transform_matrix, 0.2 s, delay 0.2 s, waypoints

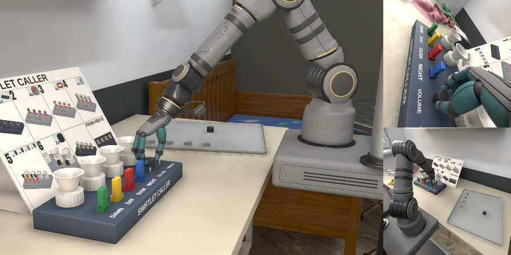R 460 251 74, 2 -1 -100, 64 76 1, 18, tips 13 25 104, 20 56 105, 5 55 105. Base. Camera 68 1139 395, 30 -92 -24, -95 -31 1
matrix: -0.764 0.645 0.024 0.460 0.645 0.764 -0.006 0.251 -0.022 0.011 -1.000 0.074; gripper: 0.018; thumb: 0.013 0.025 0.104; index: 0.020 0.056 0.105; middle: 0.005 0.055 0.105
base: 0.000 0.000 0.000

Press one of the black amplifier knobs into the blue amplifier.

matrix: -0.764 0.645 -0.004 0.460 0.645 0.764 -0.001 0.252 0.002 -0.003 -1.000 0.066; gripper: 0.004; thumb: 0.015 0.045 0.097; index: 0.018 0.044 0.101; middle: 0.005 0.045 0.101
base: 0.000 0.000 -0.001
